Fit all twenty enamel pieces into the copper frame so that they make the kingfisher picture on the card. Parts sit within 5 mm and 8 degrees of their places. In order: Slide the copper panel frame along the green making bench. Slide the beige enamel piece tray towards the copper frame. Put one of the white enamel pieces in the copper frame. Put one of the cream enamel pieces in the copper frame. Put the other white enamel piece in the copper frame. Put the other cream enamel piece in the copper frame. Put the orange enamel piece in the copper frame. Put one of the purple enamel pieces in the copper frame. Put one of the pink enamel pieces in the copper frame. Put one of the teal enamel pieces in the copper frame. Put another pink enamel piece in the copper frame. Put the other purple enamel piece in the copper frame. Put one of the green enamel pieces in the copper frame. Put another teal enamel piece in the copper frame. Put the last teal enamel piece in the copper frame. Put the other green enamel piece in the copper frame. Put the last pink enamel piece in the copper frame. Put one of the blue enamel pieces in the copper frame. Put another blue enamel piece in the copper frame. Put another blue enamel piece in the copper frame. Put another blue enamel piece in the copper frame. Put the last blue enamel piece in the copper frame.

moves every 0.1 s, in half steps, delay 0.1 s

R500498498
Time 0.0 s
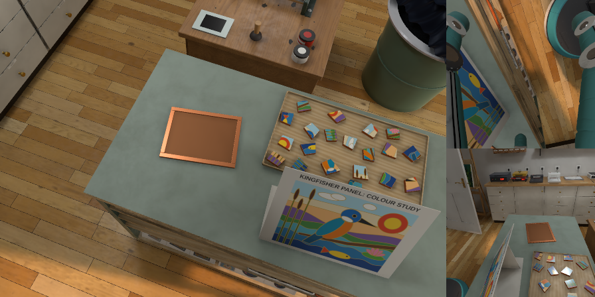C565 R599703231500600500400500508158t500410647i585472647m553573647r447573647l415472647e523632164

R499500496504504501500
R496504493508512500500
R491510486516524502500
R489514479526536504500
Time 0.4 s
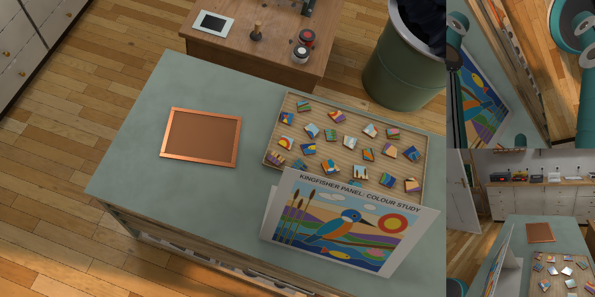C565 R598704230500600507402498518158t500410647i585472647m553573647r447573647l415472647e520631162

R486516472532544505500
R484520472535548508500
R482522471538550515500
R482522471537550519500
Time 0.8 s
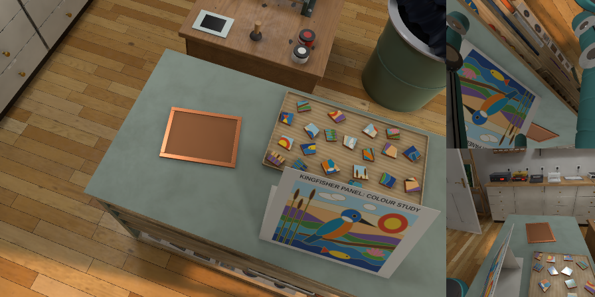C565 R594708225500595533415483550158t500410647i586472647m553573647r447573647l415472647e509630153

R486520472535546518500
R487518476530540519500
R490516481525530518500
R495510486516520512500
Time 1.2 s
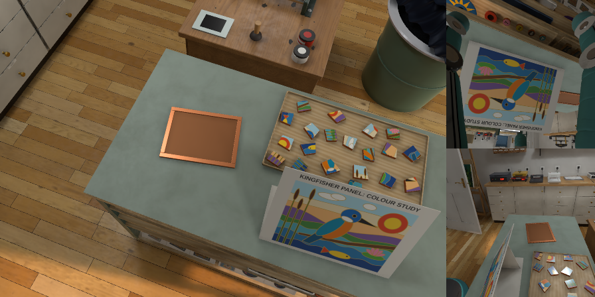C565 R591712220500584554437458566158t500410647i586472647m553573647r447573647l415472647e502630150

R497506493509510506500
hold
hold
Rt500501500i503499499m499498500r501498500l497499499
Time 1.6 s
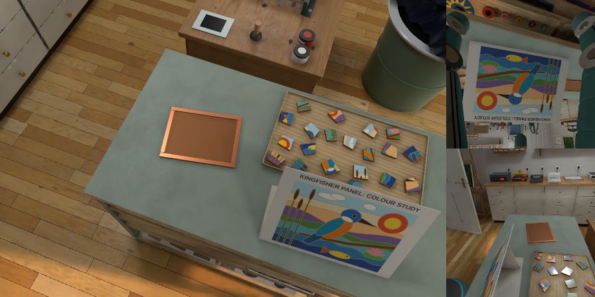C565 R591713220500582557441454567158t500410647i586472647m553573647r447573647l414472647e500630150

Rt500502500i510497494m497496501r503496501l490497494
Rt500521506i512496494m492489504r508489504l488496494
Rt500521506i512496493m492489504r508489504l488496493
Rt500521505i512496492m492489503r508489503l488496492
Rt500522503i509497494m492489503r508489503l491497494
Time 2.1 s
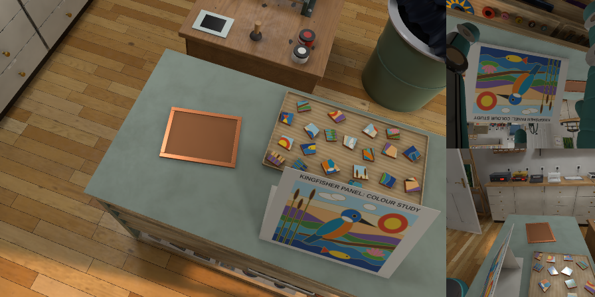C565 R591713220500582557441454567139t500426651i597468641m547564650r453564650l403468641e501630150

Rt500521502i508497494m492489502r508489502l491497494
Rt500516500i508498493m492489501r508489501l492498493
Rt500509499m492489501r508489501l495499495
Rt500506499i505499496m492489500r508489500l496499496
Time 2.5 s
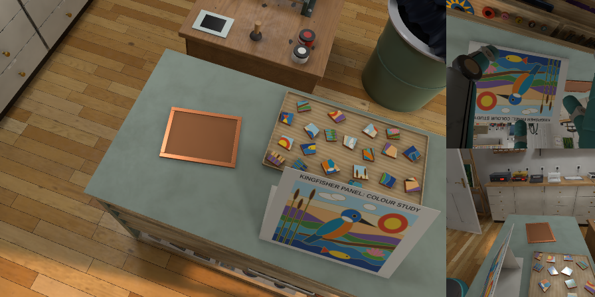C565 R591713220500582557441454567098t500452654i608465632m536550652r464550652l391465633e501630150

Rt500508498m492489500r508489500
Rt500509497m492489499r508489499
Rt500508497m493491499r507491499
Rt500507496m495493498r505493498
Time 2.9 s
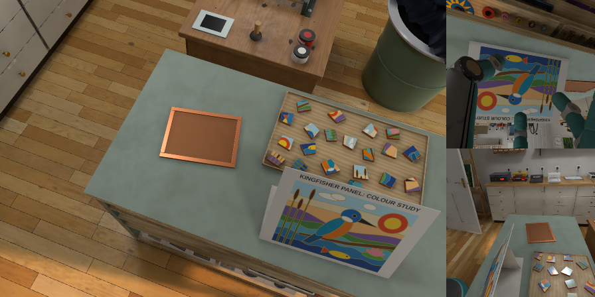C565 R591713220500582557441454567070t500462651i612464629m527537652r473537652l388464629e501630150

Rt500507496 B504503498
Rm498497498r502497498 B511509495
Rm498497498r502497498 B519515491
Rm498497498r502497498 B526521487
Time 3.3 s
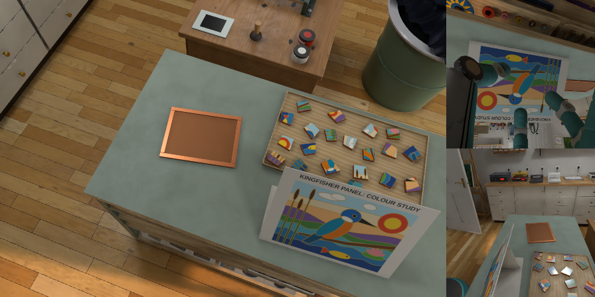C565 R590713222501582557442454567055t500469647i612464629m523531650r477531650l388464629e498630155

Rm498497498r502497498 B533527483
Rm498497498r502497498 B539531481
B544534478
B548537476
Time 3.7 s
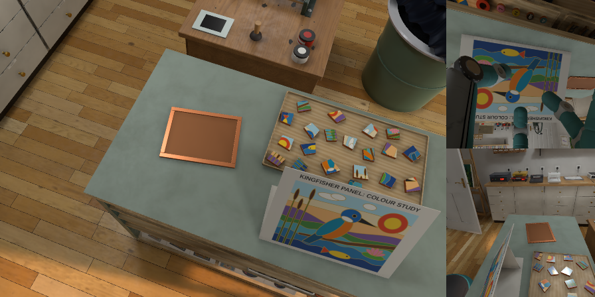C565 R584713232503582557445454570050t500469647i612464629m520528648r480528648l388464629e490630167

B551540475
B553541474
B553542474
B552541474
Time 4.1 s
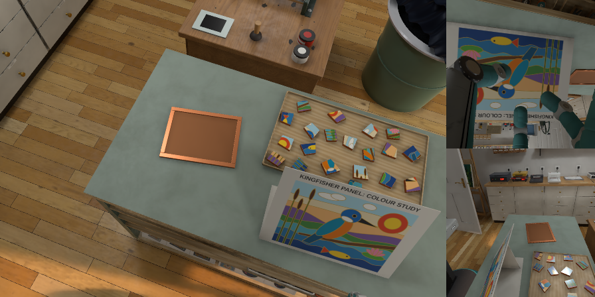C565 R575713252508582557451454574049t500469647i612464629m520527647r480527647l388464629e474630199

B550539475
B547537477
B543534479
B538529481
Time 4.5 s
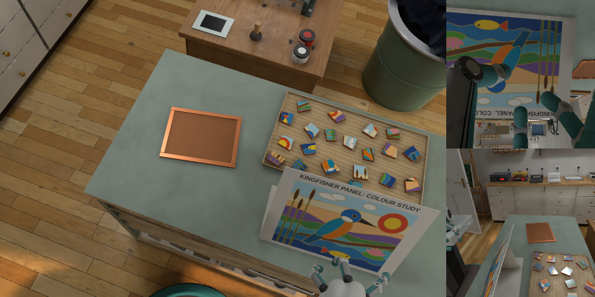C565 R569713271513582556457454578049t500469647i612464629m520527647r480527647l388464629e464630224

B531525484
B524520488
B517514492
B510507495
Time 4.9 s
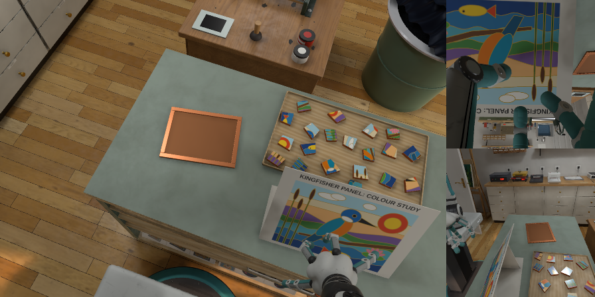C565 R566713282515582555460454580049t500469647i612464629m520527647r480527647l388464629e460630238

hold
hold
hold
hold
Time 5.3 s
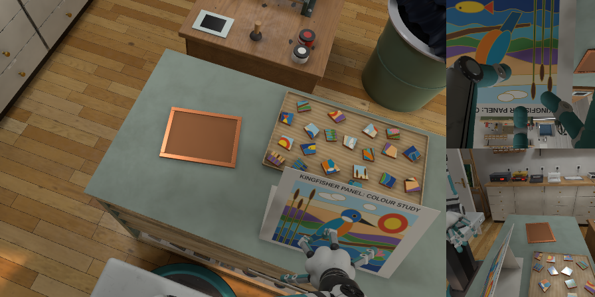C565 R566713282515582555461454580049t500469647i612464629m520527647r480527647l388464629e460630239

hold
R500496500
R500482500e500484500
R500466500e500466500
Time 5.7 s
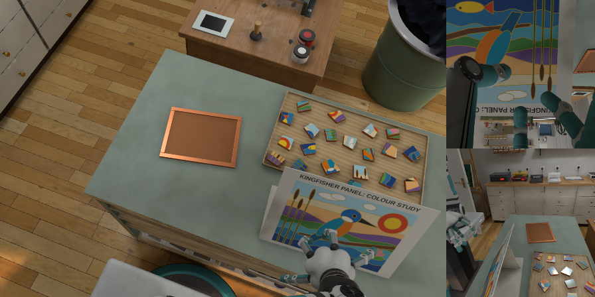C565 R566712283515582555461454580049t500469647i612464629m520527647r480527647l388464629e460629239

R502460499e502458500
R500464498e502460500
R500472500e502470500
hold
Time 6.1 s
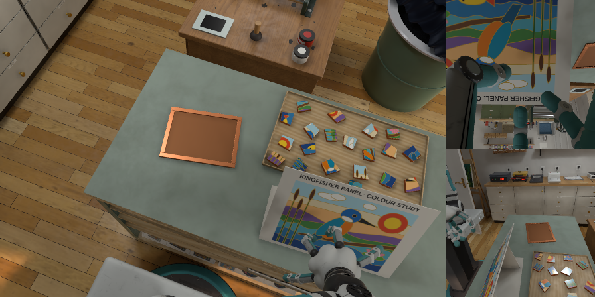C565 R566704282515582555461454580048t500469647i612464629m520527647r480527647l388464629e460621239

hold
hold
hold
hold
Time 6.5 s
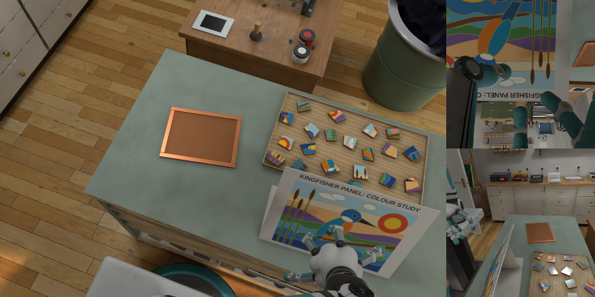C565 R566703283515582555461454580048t500469647i612464629m520527647r480527647l388464629e460621239

R488506507498502501500
R471516518493506504500
R449530533488510509500
R430542545484514515500
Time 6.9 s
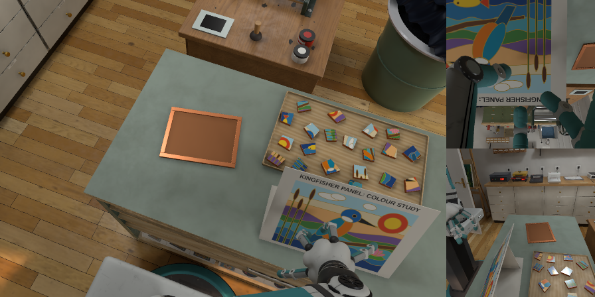C565 R559707287514585550466457584048t500469647i612464629m520527647r480527647l388464629e456621237

R431544548482514514500
R461526528490508508500
R490508508
hold
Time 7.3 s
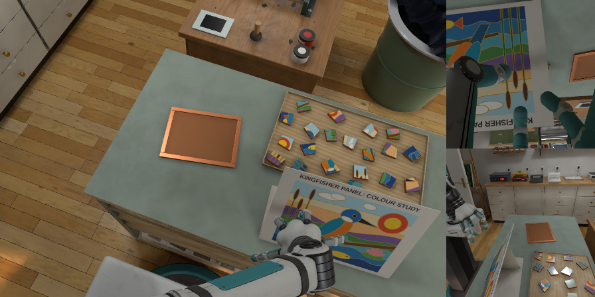C565 R550714293512590542475462589048t500469647i612464629m520527647r480527647l388464629e453622234

hold
hold
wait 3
R502498499
hold
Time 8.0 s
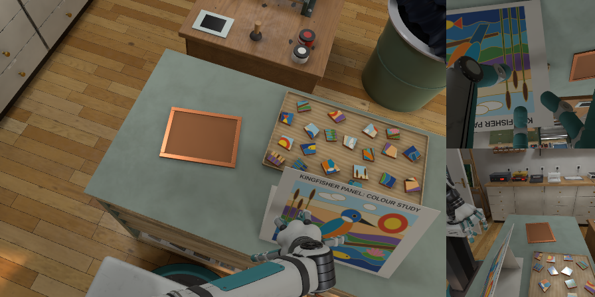C565 R550713293512590542475461589048t500469647i612464629m520527647r480527647l388464629e453622234

hold
hold
R493508513498502501500
R483518527495504503500
R463530543490508506500
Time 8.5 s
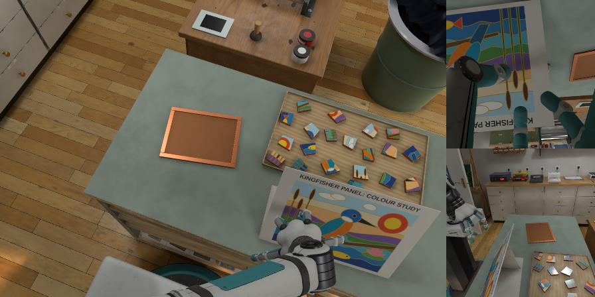C565 R549715295511590541476462589048t500469647i612464629m520527647r480527647l388464629e454622233

R444540555488512509500
R425548556485514511500
R412552551483514510500
R404550543484514509500
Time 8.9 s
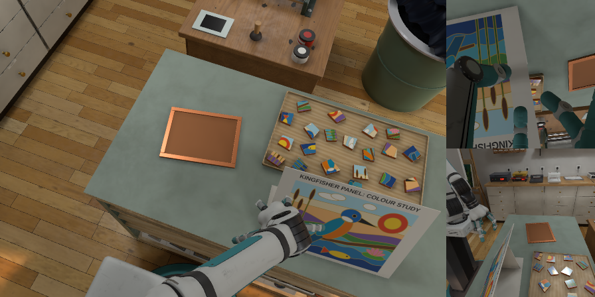C565 R535724306508595530487471595048t500469647i612464629m520527647r480527647l388464629e458622230

R399548536484516509500
R398546532483516510500
R399548530483516510500
R398550532483516510500
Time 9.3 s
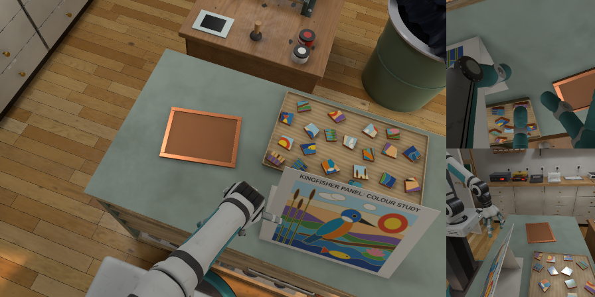C565 R513735314506599516500484599048t500469647i612464629m520527647r480527647l388464629e464621230

R400550534484516509500
R404550541484516509500
R408552550484516509500
R419554563
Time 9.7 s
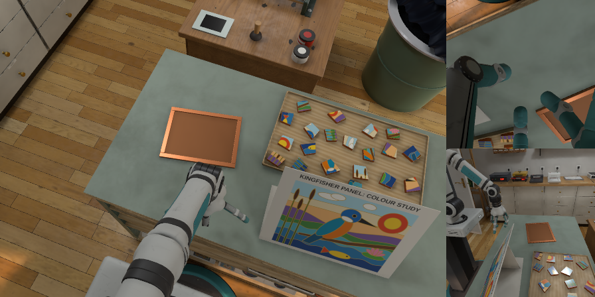C565 R491747322502600502513497599048t500469647i612464629m520527647r480527647l388464629e471621247

R431556576
R450552589
R471550598
R494546605
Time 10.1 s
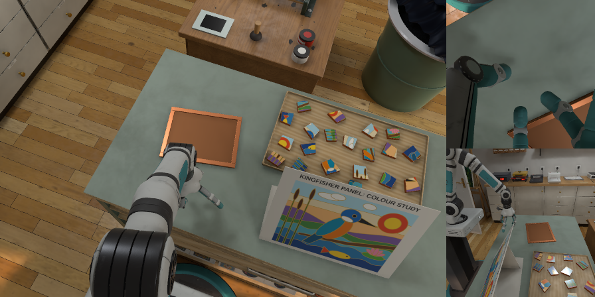C565 R477759340501600499515501599048t500469647i612464629m520527647r480527647l388464629e472626271

R509540609501500502500
R520528599
R523516586
R521514560
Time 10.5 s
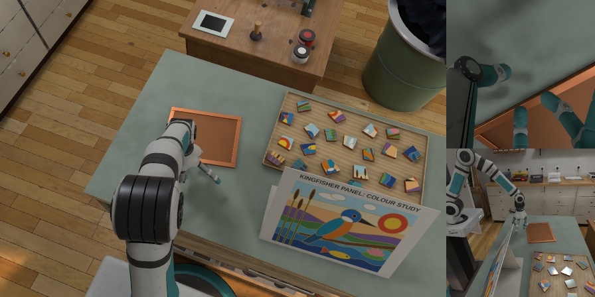C565 R478767362500600499515501599048t500469647i612464629m520527647r480527647l388464629e473636290

R516516537
R510508517
hold
hold
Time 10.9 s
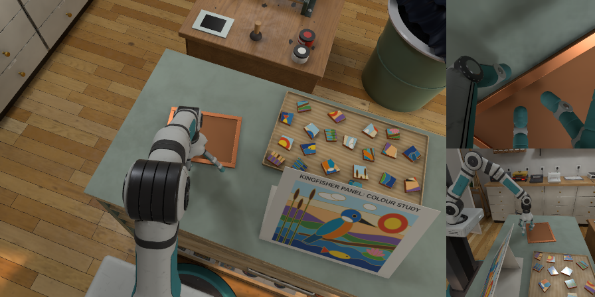C565 R481770370500600499515501599048t500469647i612464629m520527647r480527647l388464629e474639294

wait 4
R501498496
hold
hold
hold
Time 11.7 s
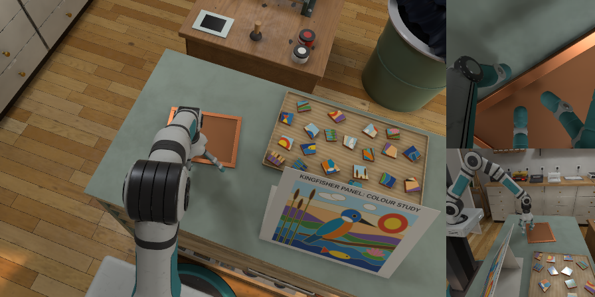C565 R481770370500600500515500599048t500469647i612464629m520527647r480527647l388464629e474639294

R500498502500502500500
R499498504
R500498502
hold
hold
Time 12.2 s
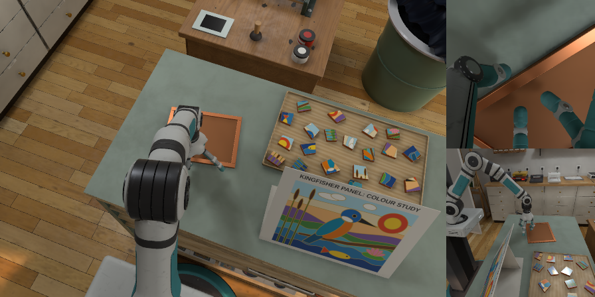C565 R481770371500600500516500599048t500469647i612464629m520527647r480527647l388464629e474639294

R500500498
R500504498
R500508498
R500508498
R502508499
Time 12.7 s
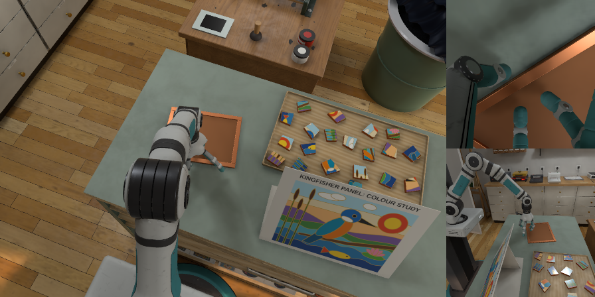C565 R481771371500600500516500599048t500469647i612464629m520527647r480527647l388464629e474640295

R502508499
R501508496
R501508496
R500508498
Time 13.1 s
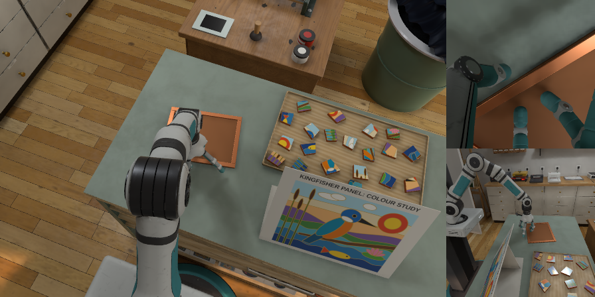C565 R481773370500600500516500599048t500469647i612464629m520527647r480527647l388464629e475641296

R500508498
R500508498
R500498498r501500500
R501498496m499501500
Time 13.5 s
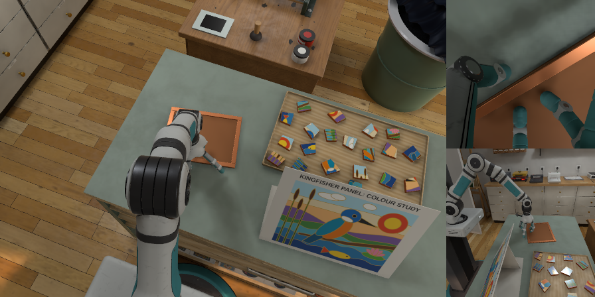C565 R481774371500600500516500599048t500469647i612464629m519526647r480526647l388464629e475641297

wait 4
R501496496
R501494496m501500500
hold
hold
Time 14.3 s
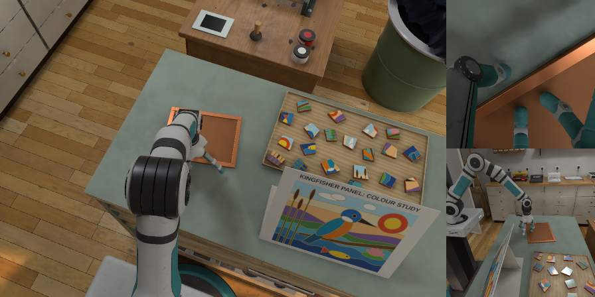C565 R481774370500600500516500599047t500470647i612464629m519527647r481526647l388464629e475641297

hold
R499500498500494500500
R495502495502490500500
R496502493
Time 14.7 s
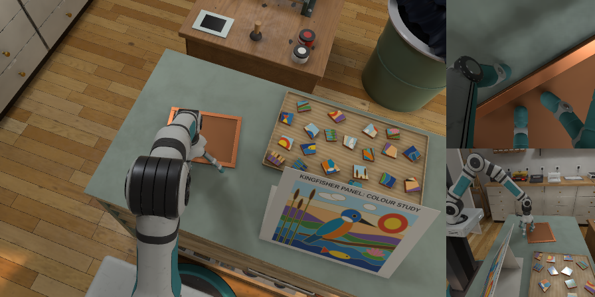C565 R480774370500600500512500599048t500470647i612464629m519527647r481526647l388464629e474641297

R496498489500498500500
R496498483
R493500478
R490498471r499500500
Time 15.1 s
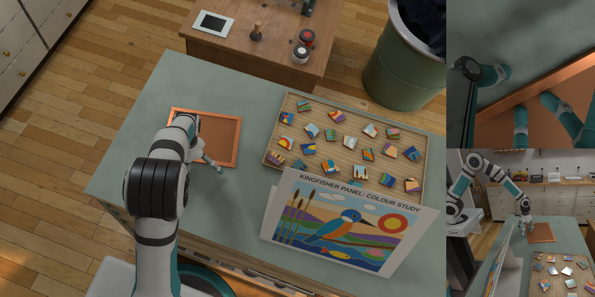C565 R479774367500600500511500599048t500470647i612464629m519527647r481527647l388464629e474640295

R488498464m500499500r499499500
R484502455m501494499r500496499
R482504446m501486498r502488497
R480506438m500483497r502483496
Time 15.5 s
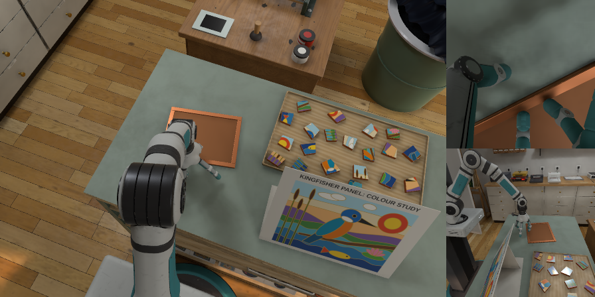C565 R476773362501600503511497599067t500470647i612464629m517543649r476542650l388464629e472636290

R478506427
R476506427
R477506431
R477506433
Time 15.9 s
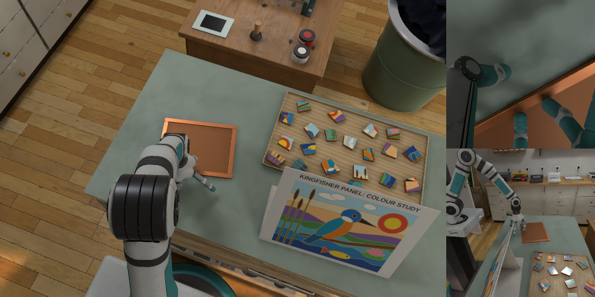C565 R471774350501600503511497599061t500469647i612464629m515536648r473537649l388464629e470632284

R477506431
R478506429
R478506429
R477506431
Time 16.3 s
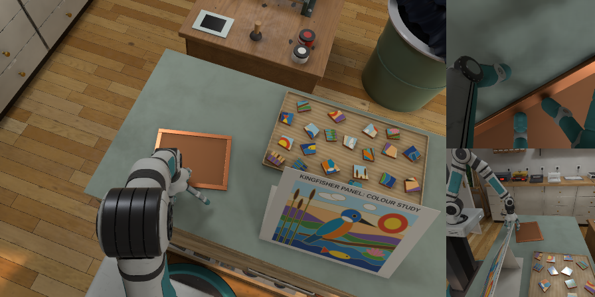C565 R467774339501600503511497599061t500469647i612464629m515536648r473537649l388464629e468628277

R478506435
R480506438
R481506440
R485506443
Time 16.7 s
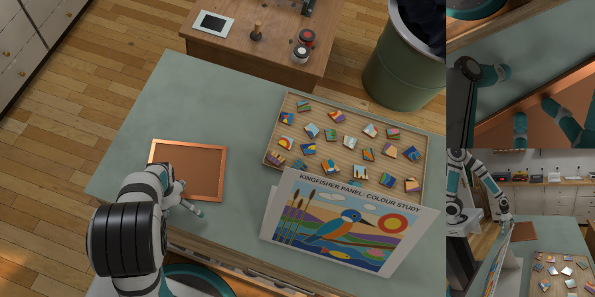C565 R462774329501600503511497599061t500469647i612464629m515536648r473537649l388464629e467626270

R486506447
R488506454
R489506460
R493506468
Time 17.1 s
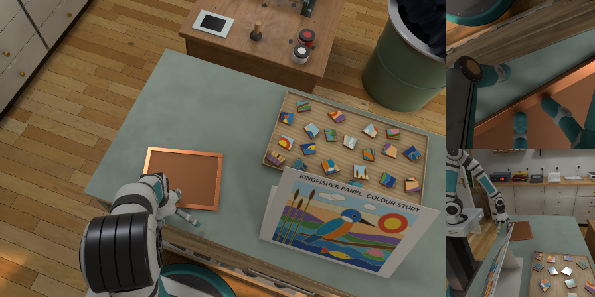C565 R460774322501600503511497599061t500469647i612464629m515536648r473537649l388464629e466624266

R496506472
hold
R498506481
R502506490
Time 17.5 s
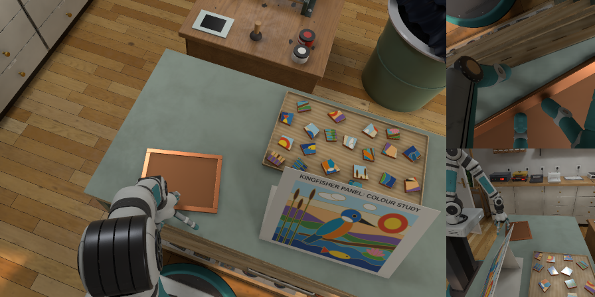C565 R459774321501600503511497599062t500469647i612464629m515537648r473538649l388464629e466624266

R506504499
R510502509
R511496513
R508484508m498491497r502489497
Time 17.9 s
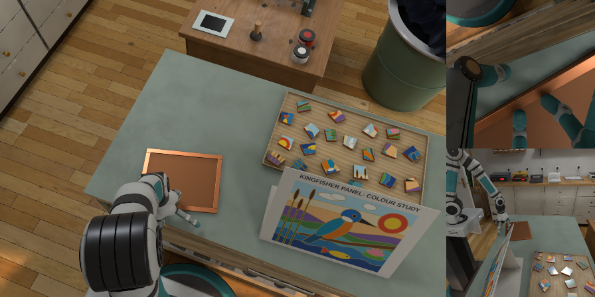C565 R461774323500600501511499599052t500469647i612464629m518529647r476530648l388464629e467625268

R504474501m498492498r499491498
R502480500m500494498r500494498
R502492500r501497499
hold
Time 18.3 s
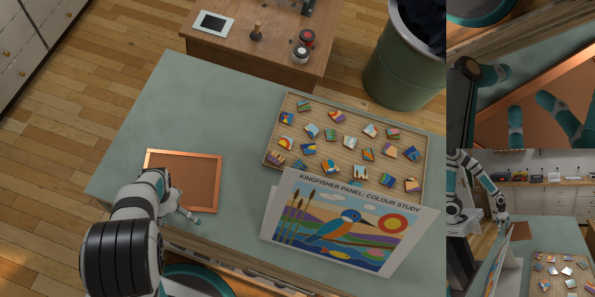C565 R461770324500600500511500599041t500470647i612464629m516520644r477519645l388464629e467624265

hold
hold
hold
R500488498
R502478500
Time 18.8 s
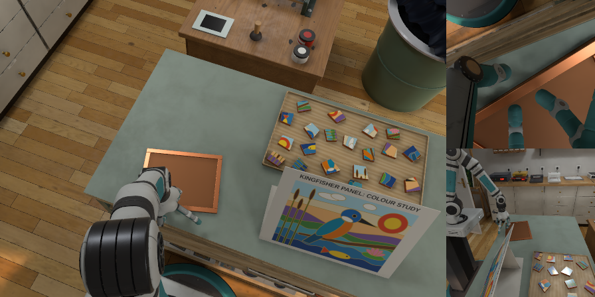C565 R461770324500600500511500599040t500470647i612464629m517519644r478518644l388464629e467624265

R513474507500506500500
R528474521500516500500
R552478541500528500500
R573486558500538500500
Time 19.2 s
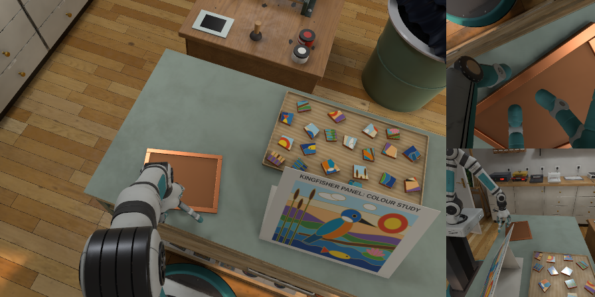C565 R466764328500600500519500598040t500470647i612464629m517518644r478518644l388464629e469624264

R585494569500546500500
R591498575500550500500
R595498576500550498500
R593498575500550498500
